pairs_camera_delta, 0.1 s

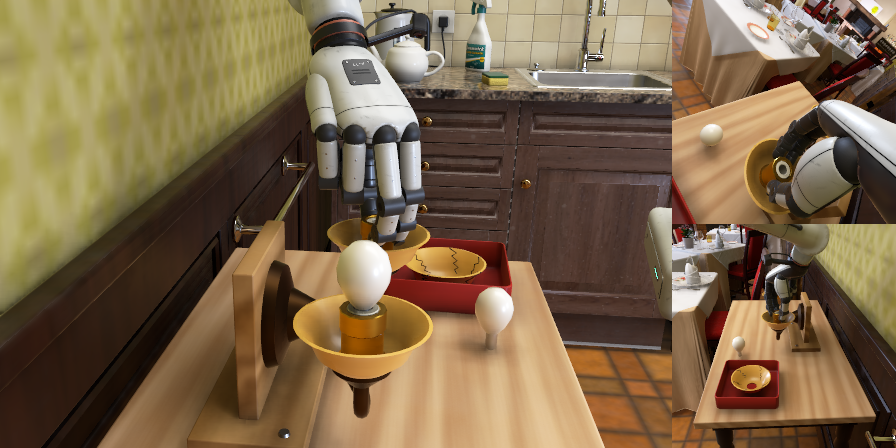R 48 -2 776, 0 94 34, 29 33 -90, 31, tips 22 39 176, 34 91 178, 9 92 178, -14 57 91, -30 56 82. Camera 413, 1 -94 -33

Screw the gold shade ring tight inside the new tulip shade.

position x=+0 y=-1 z=-1 rotation rx=-0.5 ry=+20.8 rz=+8.2 grip=-16 thumb thumb_x=+2 thumb_y=+22 thumb_z=-6 index index_x=-1 index_y=-10 index_z=-3 middle middle_x=+0 middle_y=-11 middle_z=-4 ring ring_x=+0 ring_y=+0 ring_z=-4 little little_x=+1 little_y=+1 little_z=-4
